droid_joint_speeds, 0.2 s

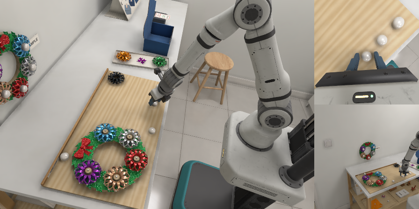R joints 2 31 128 -67 11 -82, 531 -56 831, 28 -19 -94, -57 -82 0, 42. Torso joints 477. Camera 398 684 1591, 11 -69 -72, -94 -30 14

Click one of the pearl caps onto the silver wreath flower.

[0.00, 0.04, 0.00, -0.20, -0.02, 0.21, 0.62, 0.000]
